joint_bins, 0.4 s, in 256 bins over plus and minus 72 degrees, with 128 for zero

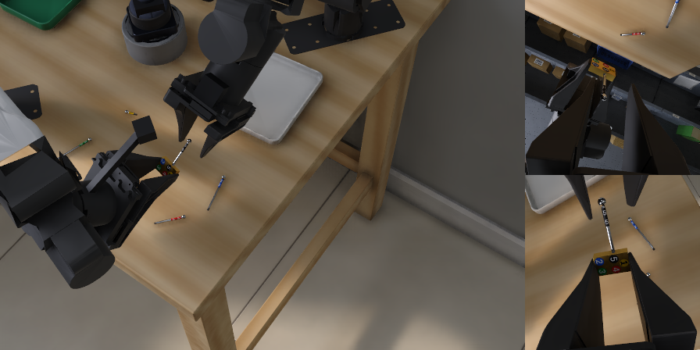R joints 21 22 106 60 45 84, 303 -42 886, -35 62 -70, 90 43 -7, 30. L joints 44 -6 123 20 73 5, 289 8 909, 28 -66 -70, 76 59 -27, 32. Camera 826 -34 1676, -51 12 -85, 28 96 -3

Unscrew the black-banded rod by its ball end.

128 128 128 128 128 128 67 141 123 130 127 137 46 109
